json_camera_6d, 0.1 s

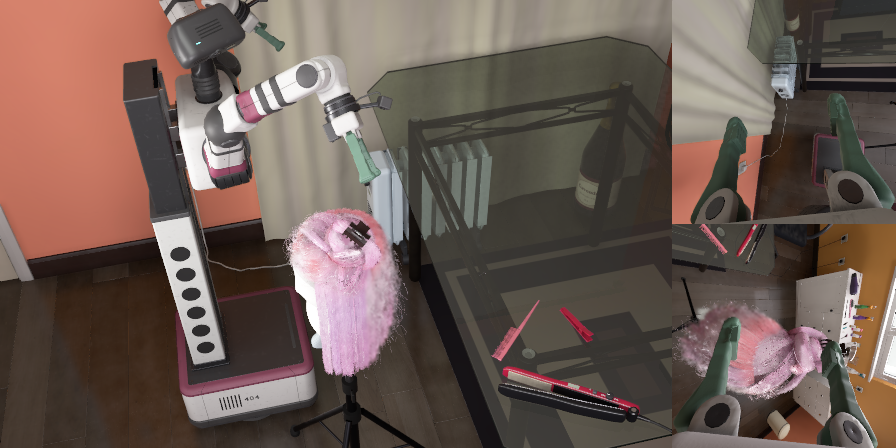R 64 -97 1534, 40 91 5, -14 12 -98, 100. L -184 -525 2227, 60 30 74, 49 60 -64, 100. Camera 1480, -6 -74 -67
{"right": {"position": [0.064, -0.097, 1.534], "rotation": [0.905, -0.386, -0.178, -0.142, 0.120, -0.983], "gripper": 0.100}, "left": {"position": [-0.184, -0.525, 2.227], "rotation": [0.633, -0.744, -0.214, 0.486, 0.597, -0.639], "gripper": 0.100}}

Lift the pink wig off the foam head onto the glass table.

{"right": {"position": [0.058, -0.086, 1.505], "rotation": [0.811, -0.345, -0.473, -0.449, 0.151, -0.881], "gripper": 0.100}, "left": {"position": [-0.184, -0.525, 2.227], "rotation": [0.633, -0.744, -0.214, 0.486, 0.597, -0.638], "gripper": 0.100}}
